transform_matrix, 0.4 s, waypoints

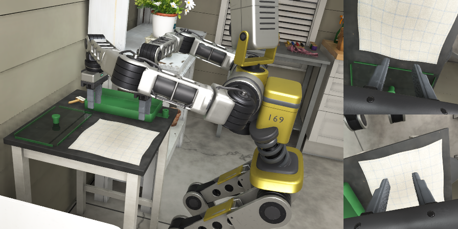R 354 112 127, 0 0 -100, -6 100 0, 42. L 540 125 127, 0 0 -100, -6 100 0, 42. Base. Camera -21 1084 609, 25 -88 -41, -94 -32 12
right matrix: -0.998 -0.061 0.003 0.354 -0.061 0.998 -0.002 0.112 -0.003 -0.002 -1.000 0.127; gripper: 0.042
left matrix: -0.998 -0.063 -0.001 0.540 -0.063 0.998 0.000 0.125 0.000 0.000 -1.000 0.127; gripper: 0.042
base: 0.000 0.000 0.000

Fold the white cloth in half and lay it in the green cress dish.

right matrix: -0.997 -0.081 -0.002 0.359 -0.081 0.997 -0.002 0.111 0.002 -0.002 -1.000 0.014
left matrix: -0.997 -0.077 -0.001 0.546 -0.077 0.997 0.001 0.127 0.001 0.001 -1.000 0.014
